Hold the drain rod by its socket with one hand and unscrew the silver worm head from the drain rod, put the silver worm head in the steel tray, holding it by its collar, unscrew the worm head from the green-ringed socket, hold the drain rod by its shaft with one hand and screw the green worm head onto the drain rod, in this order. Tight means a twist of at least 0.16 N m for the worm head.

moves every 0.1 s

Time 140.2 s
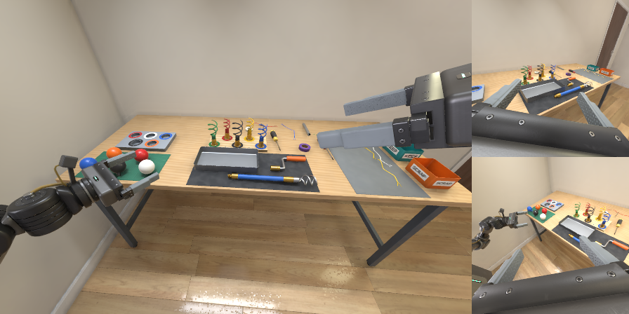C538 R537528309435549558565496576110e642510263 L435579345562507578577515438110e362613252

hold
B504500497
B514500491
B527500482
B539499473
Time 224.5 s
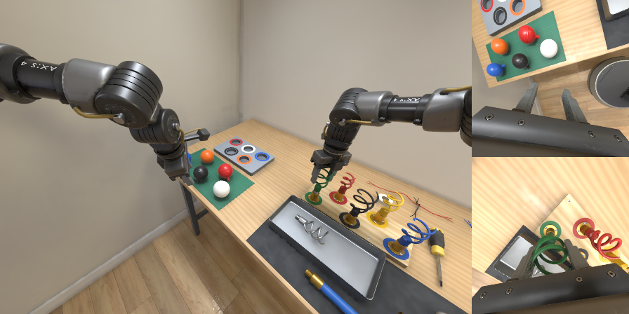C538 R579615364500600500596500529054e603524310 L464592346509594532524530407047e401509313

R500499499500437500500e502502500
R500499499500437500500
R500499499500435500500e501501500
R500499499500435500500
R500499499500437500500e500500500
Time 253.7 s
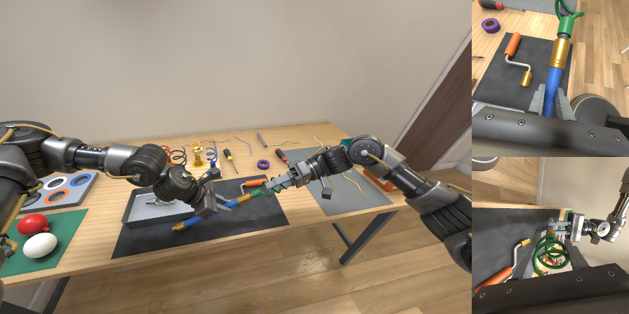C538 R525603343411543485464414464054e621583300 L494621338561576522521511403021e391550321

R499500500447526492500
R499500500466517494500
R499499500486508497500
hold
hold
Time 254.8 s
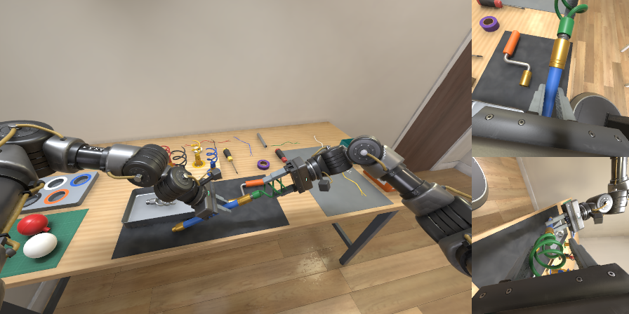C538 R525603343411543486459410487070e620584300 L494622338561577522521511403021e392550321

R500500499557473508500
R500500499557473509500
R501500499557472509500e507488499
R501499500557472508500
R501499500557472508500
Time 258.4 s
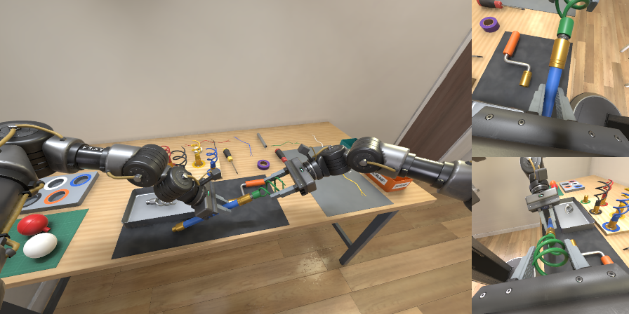C538 R525603343411543485486504599055e627560300 L494622338561576522521511403021e391550321

R500500499443528491500
R499500499443528491500
R499500499443528491500
R499500499444528491500
R499500499443528491500
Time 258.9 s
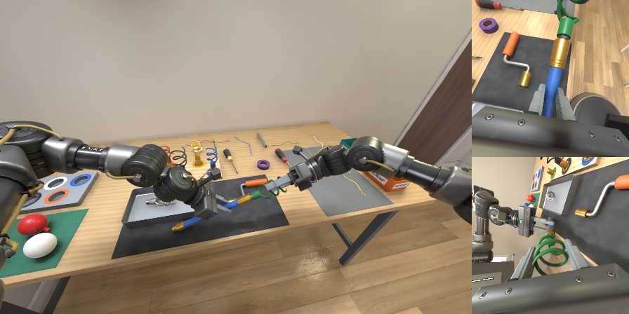C538 R525603343411543485532583546055e627566300 L494622338562576521520511403021e391550321

R499500500443528491500
R499500499443528490500e498509499
R499500499444528490500
R499500499443528490500
R499500499443528490500
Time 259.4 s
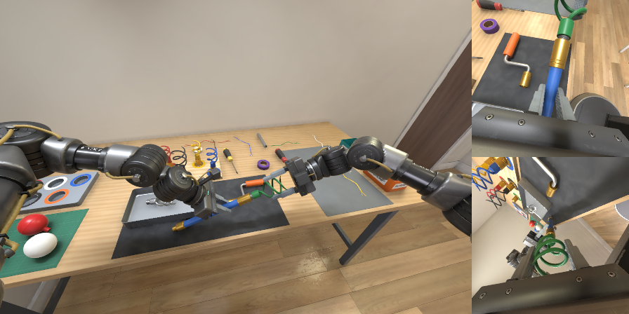C538 R525604343411543486542569441055e626572300 L494622338562576522520511403021e391551321

R499500499443527490500
R498499499443527491500
R498499499443527491500
R498499499443527491500e495507502
R498499499444527491500
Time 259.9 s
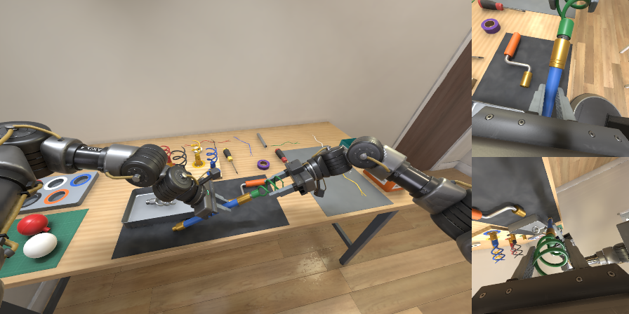C538 R525604343411543486504477403054e624578300 L493622338562576522521511403021e391551321

R498499499443527491500
R498499500443527491500
R498499500443528491500
R498499500443528491500
R498500500444528491500
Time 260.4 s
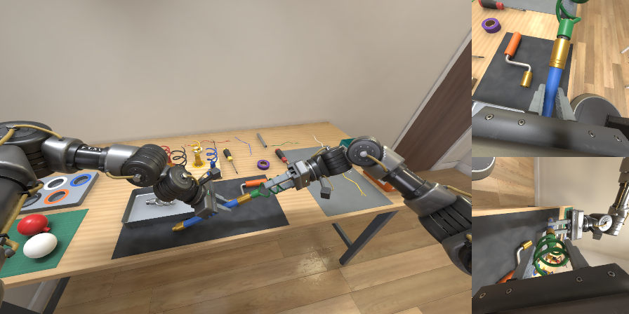C538 R525604342411543486461411475054e621584300 L493622338561576522522511403021e391550321

R499500500447526491500
R499500500465517494500
hold
hold
hold
R499500500501500499515
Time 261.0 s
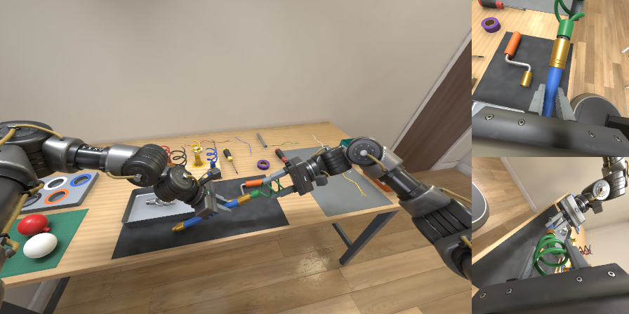C538 R525604342411543486455413520054e619587300 L494622338561576522522511403021e391550321

R499500500506498500500
R499500500524489503500
R500499500542479506500e507488499
R500499500553474508500
R500500499556473508500
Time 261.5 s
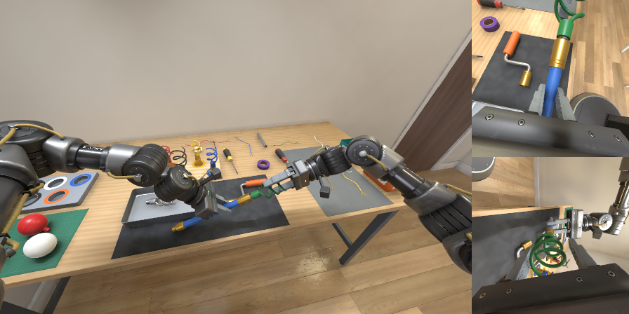C538 R524604343411543486467417455069e621583300 L494622338561576522521511403021e392550322

R500500499556473509500
R500499500557472509500
R500499500557472509500
R500500499558472509500
R501500499558473509500
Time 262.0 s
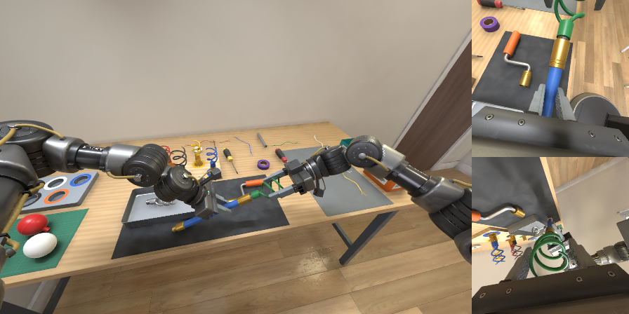C538 R524604343411543485514495401069e623578300 L494622338561576522521511403021e392550321

R501500499558473509500
R500499500557472509500e505485499
R500499500556472508500
R500499500557472508500
R500500499557473509500
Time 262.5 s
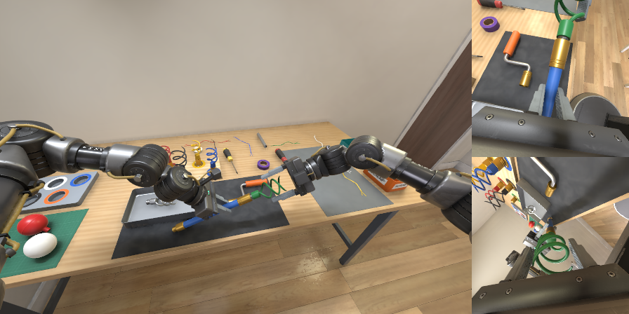C538 R525604343411544485546579458069e625572300 L494622338561576522521511403021e392550321

R500500499557473509500
R500500499557472509500
R500500500557472509500
R500500500557472509500
R501499499557472509500
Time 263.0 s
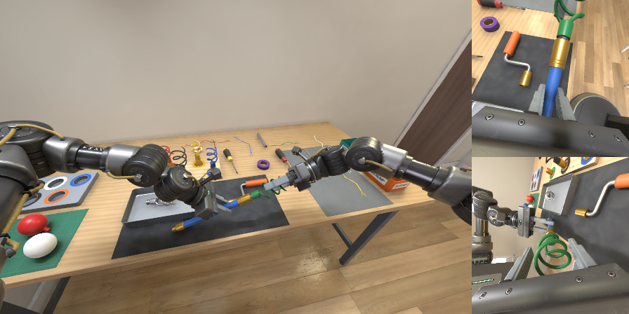C538 R524604343411544485525573563069e627567300 L494622338561576522521511403021e392550321

R501499499556473509500
R500500500557473509500e502485500
R500500500557473509500
R500499500557472509500
R500499499557472509500
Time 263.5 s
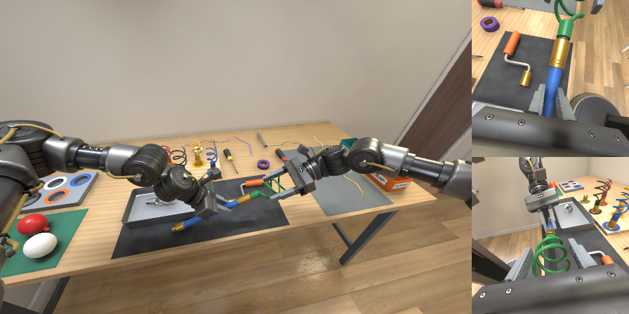C538 R525603343411543486477484596069e627560300 L494622338561576522521511403021e392550321

R500500499557472508500
R500500499553474508500
R500499499535483505500
hold
R500500500
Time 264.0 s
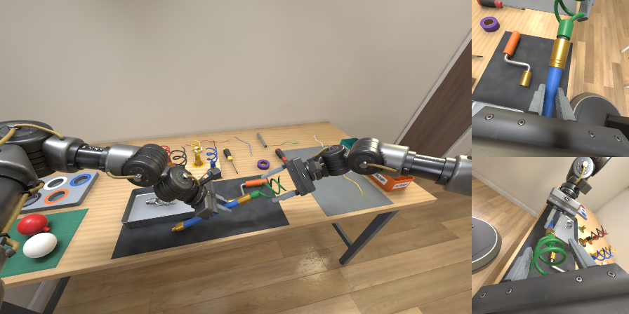C538 R525603343411544486457432559069e627555300 L494622338561576522521511403021e392550321

R500500500500500500500
hold
hold
R500500499499501500472
R500500499494503499500
R500500500476511497500
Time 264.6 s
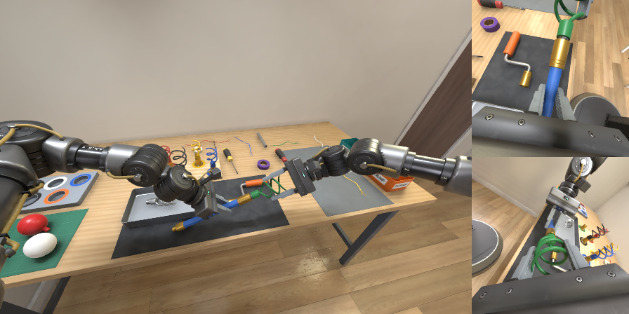C538 R525603342411544486459436565054e627556300 L494622338561576522522511403021e391550321

R500499500457521494500
R500500500446526492500
R500499499443528491500
R500500499443528491500
R499500499444528491500
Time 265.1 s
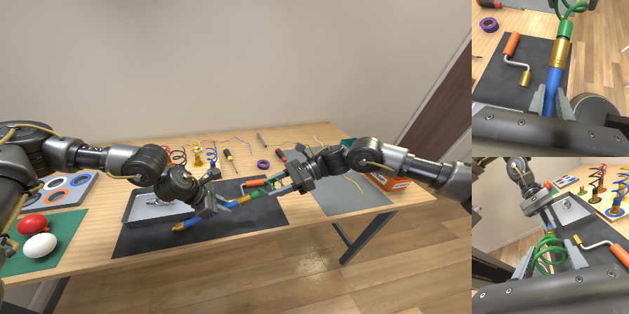C538 R524603343411543486496524597054e627562300 L494622338561576522521511403021e391550321

R499500500444528491500e499509500
R500500500443528491500
R500500499443528491500
R500500499443528491500
R499499499443528491500
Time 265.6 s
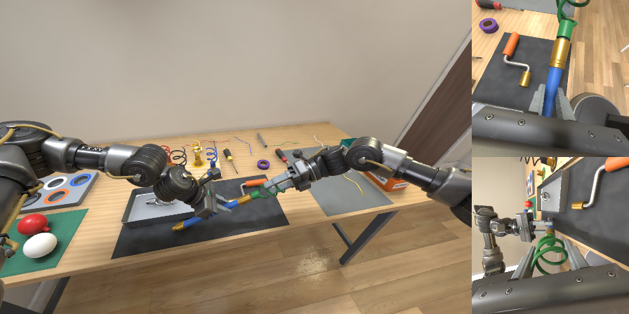C538 R524604343411543486539589524054e626568300 L494622338562576521520511403021e391550321

R499499499443528491500
R499500499444528491500
R499500499444527491500
R499499499444527491500e496508502
R499499499442527491500
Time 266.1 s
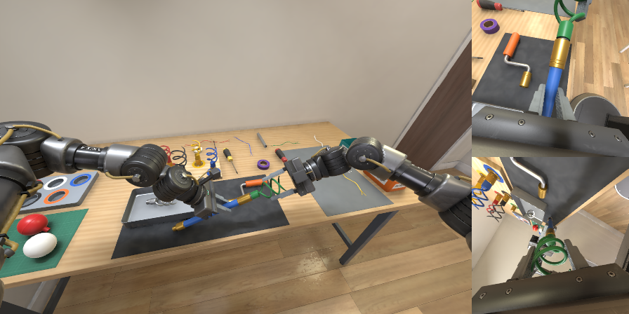C538 R524604343411543486537553424054e625574300 L494621338562575522520511403021e391551321

R498499499443527491500
R499499499444527491500
R498499499444527491500
R498499499444527491500
R498499500443528492500
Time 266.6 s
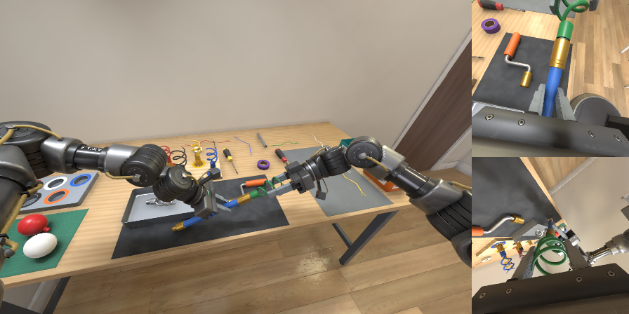C538 R524604342411544486494458409054e622580300 L493622338562576522521511403021e391550321

R498499500443528492500e495509501
R498499500443528491500
R498498500444528491500
R498499500443528491500
R499500501447527492500
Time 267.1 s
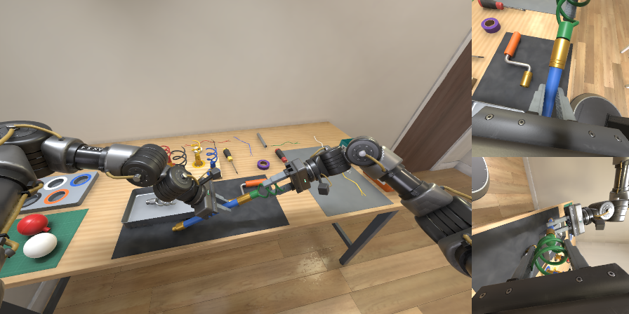C538 R524604342411543485457410496054e619585300 L493622338561576522522511403021e391550321

R499500501466517494500
R499500500486507497500
R499499500
hold
hold
R499499500502500500516
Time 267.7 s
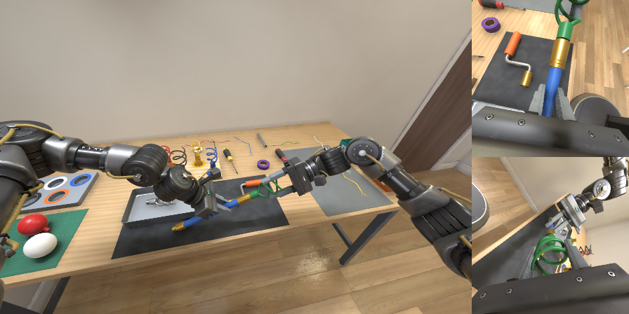C538 R524604342411543486455413520054e618587300 L493622338561576522522511403021e391550321

R499500500506498500500
R499499500523489503500
R500499500541480506500
R501500499552475508500
R500500499556473508500e508487499
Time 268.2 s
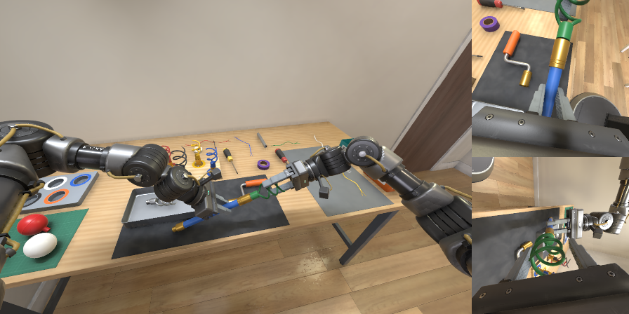C538 R524604342411543486466416457070e620585300 L494622338561576522521511403021e392550321

R500500499556473508500
R500499500556473509500
R500500499556472509500
R500500500556473509500
R501500499556473509500
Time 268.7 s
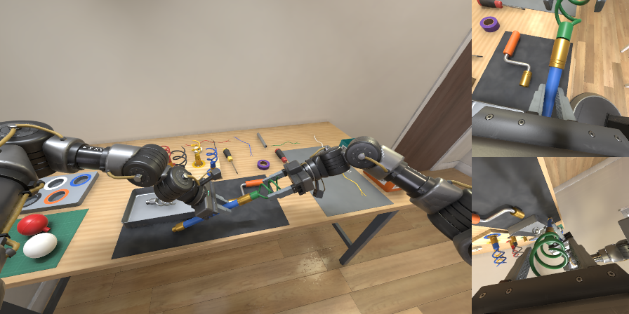C538 R524604342411543486512492401070e623579300 L494622338561576522521511403021e392550321

R501500499557473508500
R500499500556473508500
R500499500556473509500e505485501
R500500500555473509500
R500500499556473508500
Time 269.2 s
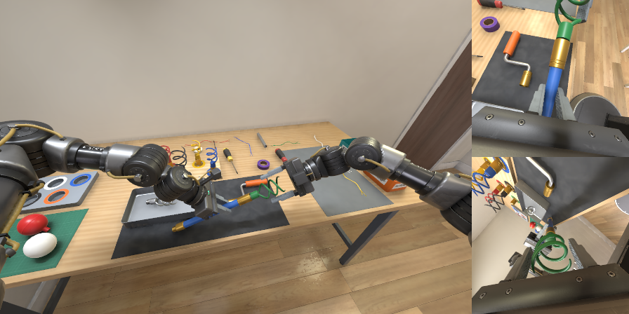C538 R524604343411543486545577454070e625572300 L494622338561576522521511403021e392550321

R500499499556473508500
R500499499556473509500
R500500500556472509500
R500500500552475508500
R500500500535483505500
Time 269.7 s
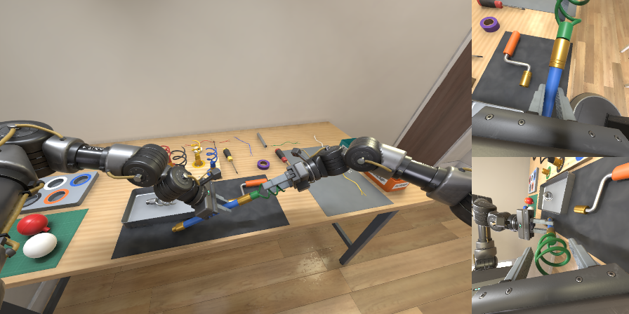C538 R524604342411544486530579553070e626567300 L494622338561576522521511403021e392550321

hold
hold
hold
R500499499499501500471
R500499499495503500500
R500500499479510497500
